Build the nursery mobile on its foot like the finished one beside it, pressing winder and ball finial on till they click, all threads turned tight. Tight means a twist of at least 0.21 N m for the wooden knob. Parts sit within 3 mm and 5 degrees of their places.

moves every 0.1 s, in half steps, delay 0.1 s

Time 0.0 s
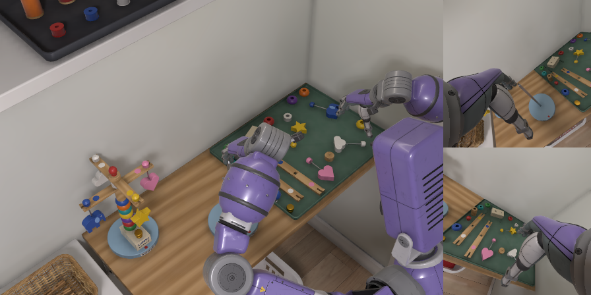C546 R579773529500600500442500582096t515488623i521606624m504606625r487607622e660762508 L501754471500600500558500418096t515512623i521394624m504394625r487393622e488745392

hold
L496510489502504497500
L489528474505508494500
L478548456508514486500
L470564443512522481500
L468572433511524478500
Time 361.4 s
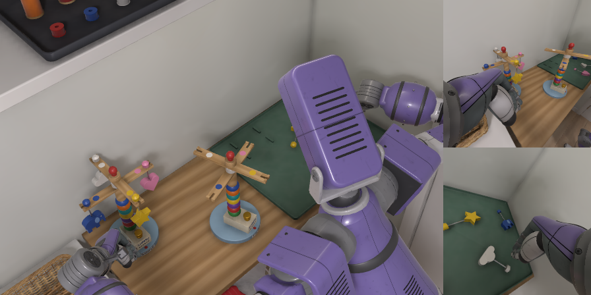C546 R588803564505600500501500600000t515537624i516555626m506543573r490540565e652755502 L432770421547587518536500407000t521456581i518453624m506456574r490460566e465746336

Rt500492500
hold
hold
hold
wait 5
R518516499501500513500
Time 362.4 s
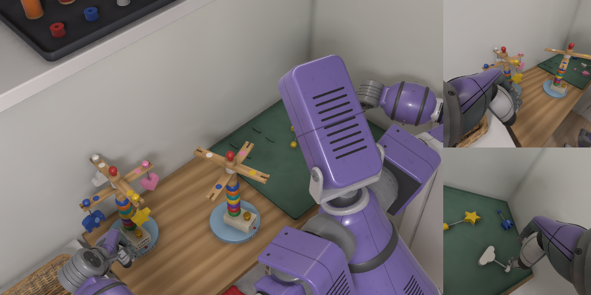C546 R588803564505600500501500600019t515523624i516571626m506543574r490540566e652755502 L432770421547587518536500407000t521456581i518453624m506456574r490460566e465746336

R536532498500502529500
R549540498499502537500
R551542499500502539500e527532411
R551544499500502539500e521532413
R550546496500502539500
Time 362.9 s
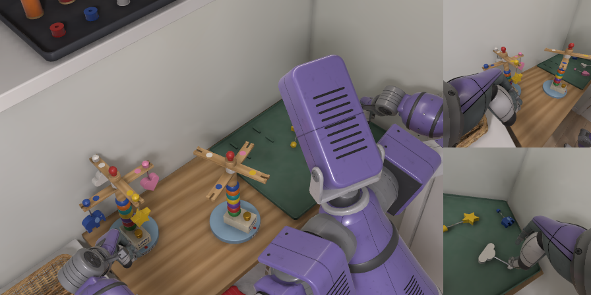C546 R595809564485599500502500600019t515523624i516571626m506543574r490540566e658760486 L432770421547587518536500407000t521456581i518453624m506456574r490460566e465746336

R545542496501502538500e510504443
R540536498501502533500e509480469
R530528501500502524500e508472486
R522518501502502514500e503480497
R509508500e502486501
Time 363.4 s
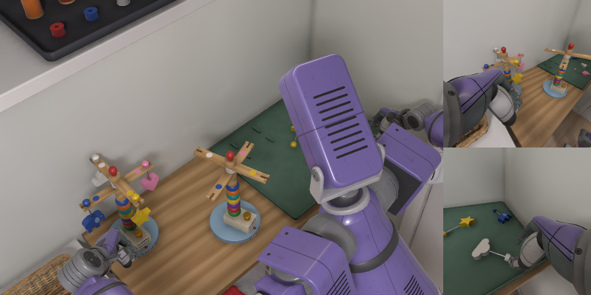C546 R606820563453588501503501600019t515523624i516571626m506543574r490540566e661759473 L432770421547587518536500407000t521456581i518453624m506456574r490460566e465745336

R503502499501500503500e501482507
hold
hold
hold
R482514501e498498514
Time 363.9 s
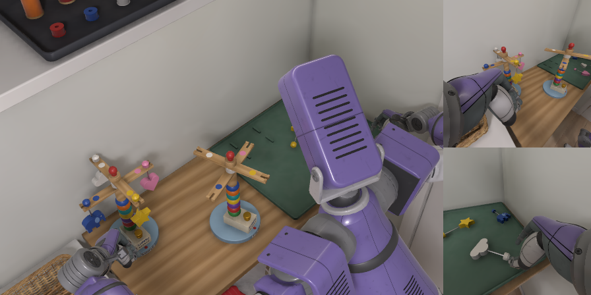C546 R607821563450587502504500600019t515523624i516571626m506543574r490540566e662756474 L432770421547587518536500407000t521456581i518453624m506456574r490460566e465746336

R464530502499500502500e494506528
R462544501
R475546502
R489534500
R498522499
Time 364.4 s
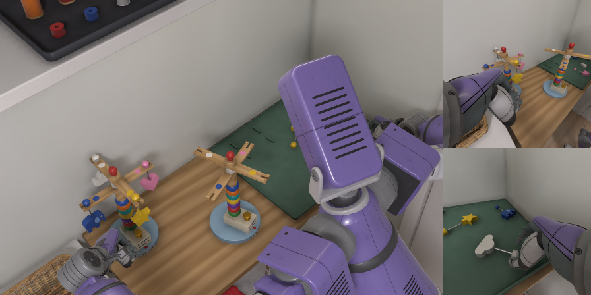C546 R600829563449586501503500600019t515523624i516571626m506543574r490540566e660760479 L432770421547587518536500407000t521456581i518453624m506456574r490460566e465746336

hold
R500504500
hold
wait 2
R502502501t500505500i499494500
hold
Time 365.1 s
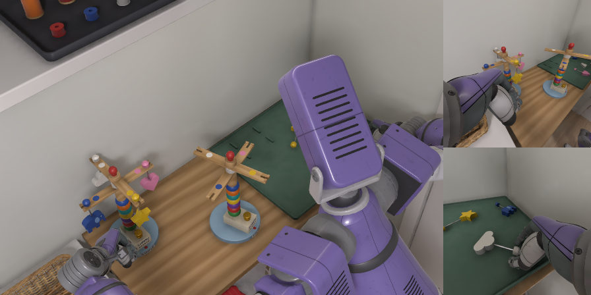C546 R600832563449586501504500600019t515523624i516571626m506543574r490540566e660762479 L432770421547587518536500407000t521456581i518453624m506456574r490460566e465746336

Rt500505500i500494500
R501500498501500498500t500504500i501493499
R496486498499500488500t500504500i501493499
R489466500499500478500t500504500i501494500
R487456501500500471500t500500499i500499500
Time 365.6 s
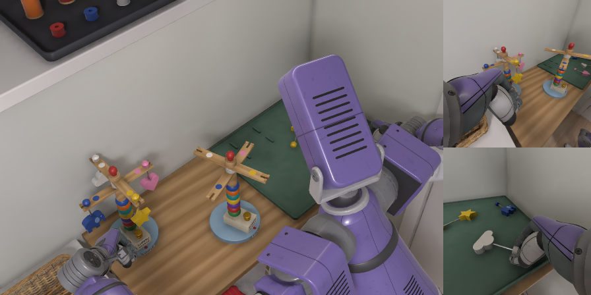C546 R600831563452588501504500600008t515529624i516562625m506543574r490540566e660762479 L432770421547587518536500407000t521456581i518453624m506456574r490460566e465746336

R486454502499500469500t500504498i500495498m500500499r500500498
R484456502499500469500t500505499m500500497r500500497e495488531
R482456501499500469500t500507499i500495498e493488536
R480456500500500470500m500500497r500500497
R478456501500500470500t501506499m500500497r500500497
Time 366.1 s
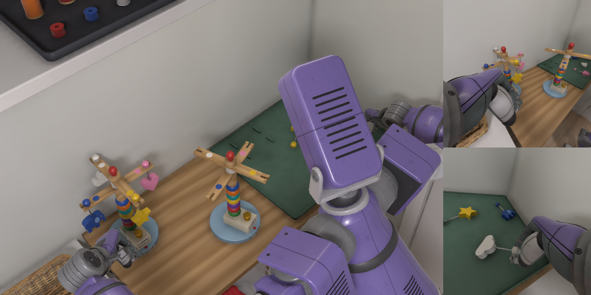C546 R597820563478597501504500600007t515529624i516561625m506544572r490541563e659761484 L432770421547587518535500407000t521456581i518453624m506456574r490460566e465746336

R478460501499500469500i501495499m500500497
R478462501497500472500m500500497r500501498
R474458499497500477500
R471454500499498482500
R468452499500496489500e478494539
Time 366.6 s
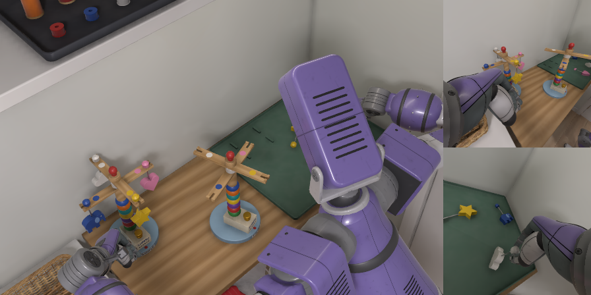C546 R592809564503600500504500600007t515530624i516561625m506544568r490541560e654754498 L432770421547587518536500407000t521456581i518453624m506456574r490460566e465746336

R461452498501490494500e479500537
R450458495500480496500
R441470489500468496500
R438476487500462496500
R438480487500462496500
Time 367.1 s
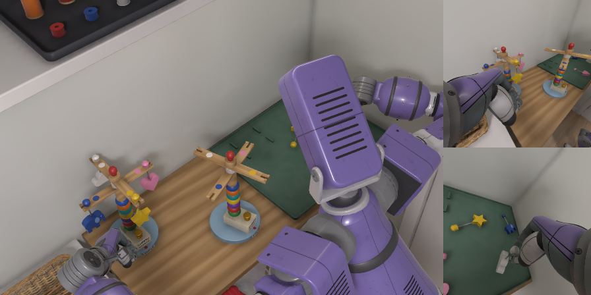C546 R583798563510600501493500600007t515530624i516561625m506544567r490542560e649753507 L432770421547587518535500407000t521456581i518453624m506456574r490460566e465746336

R438482487500462496500
R438484487502462496500
R438484487502462496500
R439482486502460496500
R440482486503460497500
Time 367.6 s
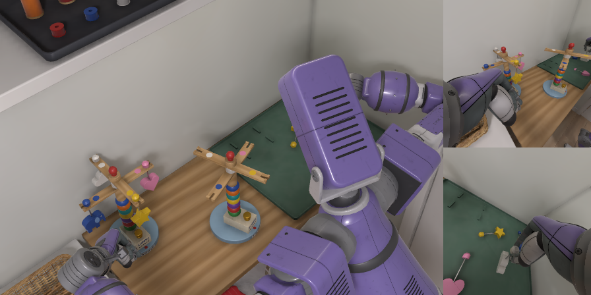C546 R565793559513599506456500590007t515530624i516561625m506544567r490542560e643749516 L432770421547587518536500407000t521456581i518453624m506456574r490460566e465746336

R439482486503460497500
R438482487503462497500
R438482487503462497500
R440482486503462497500
R440482486503462497500
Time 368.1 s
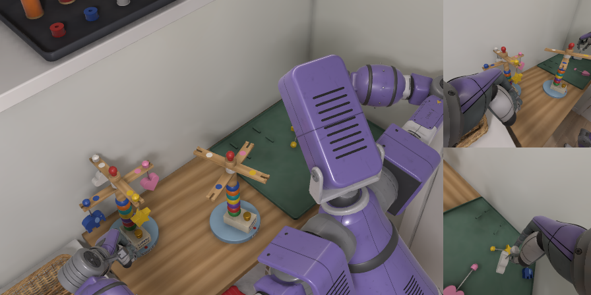C546 R548788556513598514427500569007t515530624i516561625m506544567r490542560e635746523 L432770421547587518536500407000t521456581i518453624m506456574r490460566e465746336

R440482486503462497500
R439482486503460497500
R440482486504460500500
R440482486504462500500
R440482486504462500500
